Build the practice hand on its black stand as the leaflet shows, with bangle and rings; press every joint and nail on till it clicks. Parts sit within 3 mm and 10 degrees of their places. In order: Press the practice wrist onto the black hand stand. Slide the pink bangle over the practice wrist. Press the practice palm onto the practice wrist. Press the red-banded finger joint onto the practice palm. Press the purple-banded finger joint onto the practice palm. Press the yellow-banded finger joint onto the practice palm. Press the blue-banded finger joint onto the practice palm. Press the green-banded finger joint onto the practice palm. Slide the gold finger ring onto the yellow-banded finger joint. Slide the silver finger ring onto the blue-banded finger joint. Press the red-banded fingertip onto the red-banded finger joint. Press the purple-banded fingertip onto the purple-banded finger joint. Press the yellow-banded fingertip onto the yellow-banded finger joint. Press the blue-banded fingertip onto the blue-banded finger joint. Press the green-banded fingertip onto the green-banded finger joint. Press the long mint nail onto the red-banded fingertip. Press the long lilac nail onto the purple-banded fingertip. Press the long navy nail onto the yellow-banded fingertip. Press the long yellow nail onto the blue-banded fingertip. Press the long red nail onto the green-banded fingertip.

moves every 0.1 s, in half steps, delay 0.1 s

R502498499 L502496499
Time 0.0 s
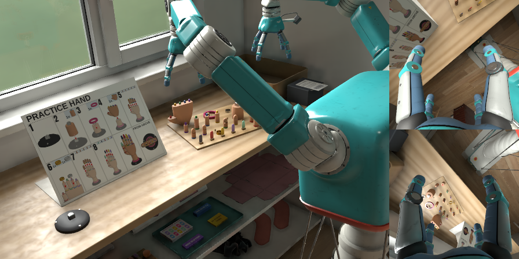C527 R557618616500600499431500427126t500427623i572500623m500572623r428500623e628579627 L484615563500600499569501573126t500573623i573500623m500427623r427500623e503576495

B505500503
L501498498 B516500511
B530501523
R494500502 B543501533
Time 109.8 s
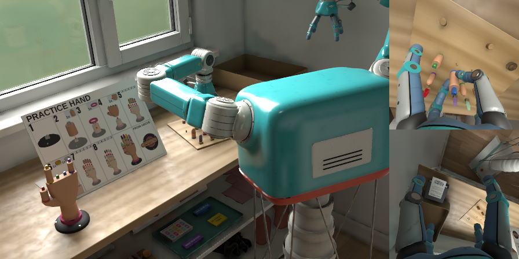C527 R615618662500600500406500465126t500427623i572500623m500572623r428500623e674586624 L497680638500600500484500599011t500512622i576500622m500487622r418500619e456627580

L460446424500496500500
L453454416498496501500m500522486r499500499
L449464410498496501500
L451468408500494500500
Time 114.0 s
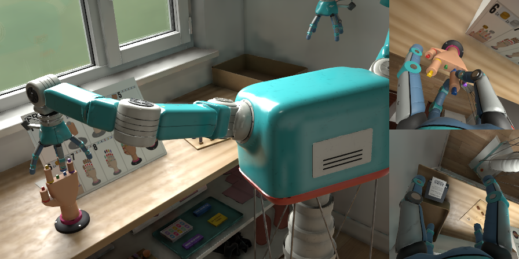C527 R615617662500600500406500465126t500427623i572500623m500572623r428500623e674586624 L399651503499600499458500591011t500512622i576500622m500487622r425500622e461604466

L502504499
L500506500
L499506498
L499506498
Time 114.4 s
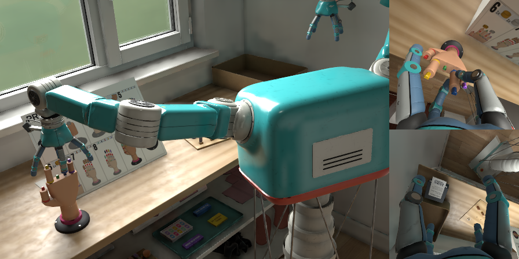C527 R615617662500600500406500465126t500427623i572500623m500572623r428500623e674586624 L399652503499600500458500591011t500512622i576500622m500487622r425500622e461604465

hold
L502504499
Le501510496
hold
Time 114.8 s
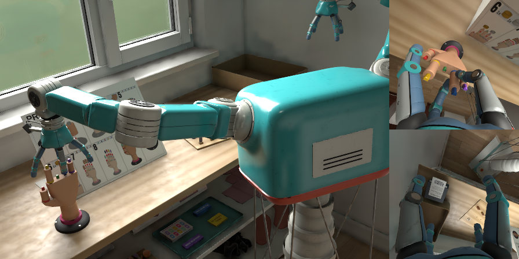C527 R615617662500600500406500465126t500427623i572500623m500572623r428500623e674586624 L399653503499600500458500591011t500512622i576500622m500487622r425500622e461604465

L499502498
L499502498500500500500
L499504498
L499508498
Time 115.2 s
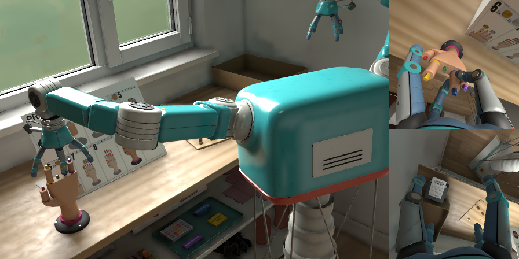C527 R615617662500600500406500465126t500427623i572500623m500572623r428500623e674586624 L399653503499600500458499591011t500512622i576500622m500487622r425500622e461605465

L500514500
L500516500
L499518498
L499522498t500484491m500522486
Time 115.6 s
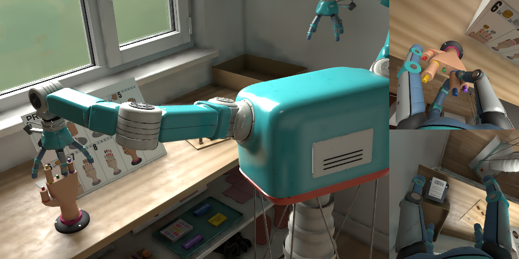C527 R615617662500600500406500465126t500427623i572500623m500572623r428500623e674586624 L399654504498600500458499591011t500512622i576500622m500488621r425500622e461606465

Lt500484490m500523485
L499516498t500484490m500524484
L499510498t500482489m500526483
L499502498t500481488m500528481
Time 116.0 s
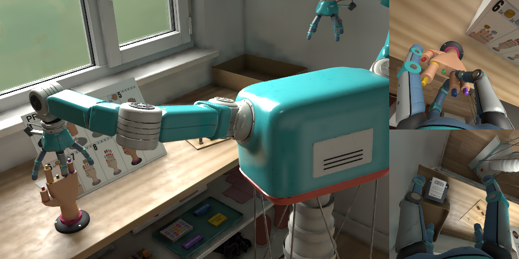C527 R615618662500600500406500465126t500427623i572500623m500572623r428500623e674586624 L399655503498600500458499591011t500512621i576500622m500488621r425500622e461606465

L499498498t500479485m500530477
hold
L502500499m500530477
Lt500479486
hold
Lt500489494m500517490
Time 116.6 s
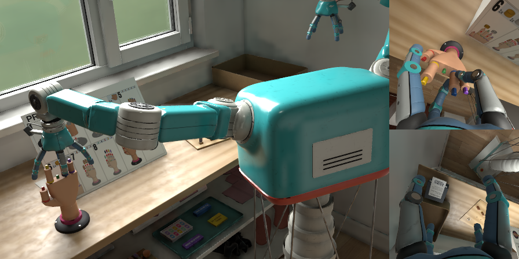C527 R615617662500600500406500465126t500427623i572500623m500572623r428500623e674586624 L399655503498600500458499591012t500513622i576500622m500487622r425500622e461605465

Lt500500499m500501500
Lt500501500m500499500
Lt500502500m500497500
Lt500503500m500497500
Lt500503500m500497500
Lt500503500m500497500
Lt500503500i509500495m500497500r491500495
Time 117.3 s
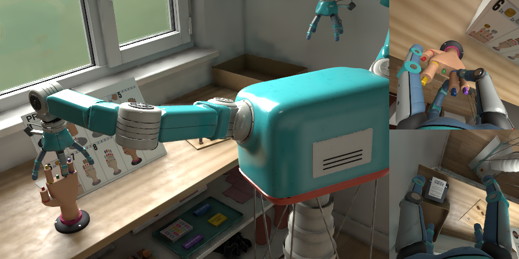C527 R615617662500600500406500465126t500427623i572500623m500572623r428500623e674586624 L399655503499600500458500591019t500516622i576500622m500484622r425500622e461605465

Lt500503501i512500493m500496501r486500492
Lt500503501i514500492
Li511500493r490500494
Lt500502501i509500493m500498501r493500495
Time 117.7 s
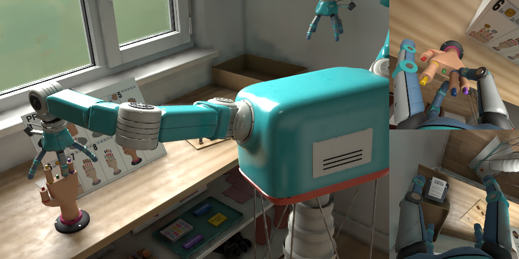C527 R615617662500600500406500465126t500427623i572500623m500572623r428500623e674586624 L399655503499600500458500591026t500520623i589500615m500480622r413500615e461605465

L499490498r493500495
L499476498r495500496
L500462500i502500498r496500497
L502454499i502500498
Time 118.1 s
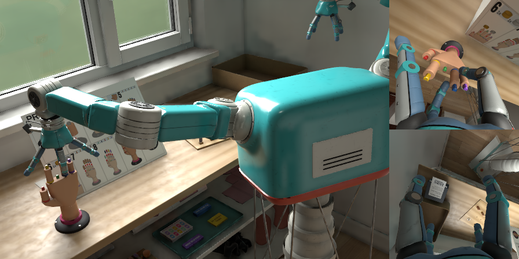C527 R615617662500600500406500465126t500427623i572500623m500572623r428500623e674586624 L399652503499600500458500591029t500521623i592500612m500479623r404500609e461605465

L505450505500502500500i502500498
L511448516
L526456538500502500500e493498506
L545474564500502500500e495502504
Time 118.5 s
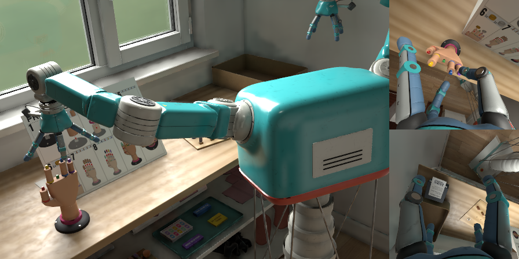C527 R615617662500600500406500465126t500427623i572500623m500572623r428500623e674586624 L401641506498600500458499591029t500521623i590500614m500479623r404500609e461603466

L557488582500504500500e490500509
L560500587
L561506589501504498500
L561510589499504498500
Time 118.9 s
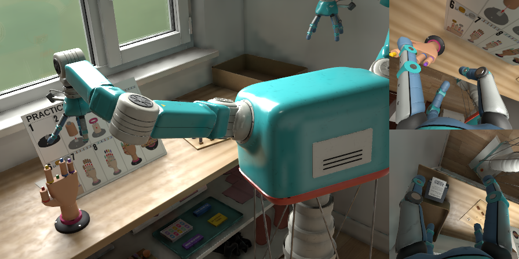C527 R615617662500600500406500465126t500427623i572500623m500572623r428500623e674586624 L413640524498600500461500592029t500521623i590500614m500479623r404500609e459603468

L559512589500504500500
L561512589502504499500
L561510589501504498500
L561510589500506500500e452510557
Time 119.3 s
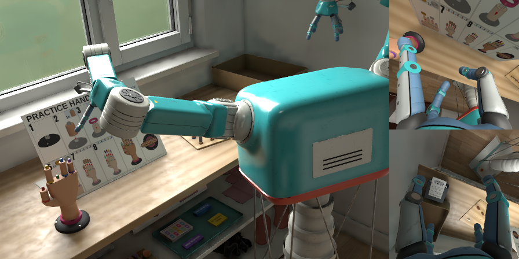C527 R615617662500600500406500465126t500427623i572500623m500572623r428500623e674586624 L427643544499600500464500593029t500521623i590500614m500479623r404500609e453602475

L561512589500506500500
L561512589
L560512587499504498500
L560512587500506500500
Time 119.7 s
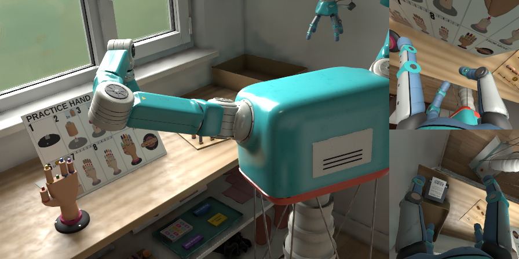C527 R615617662500600500406500465126t500427623i572500623m500572623r428500623e674586624 L440646564499600499467500594029t500521623i590500614m500479623r404500609e442604490

L559512589502506499500
L561510589502504499500
L560510587500504500500
L561510589500504500500
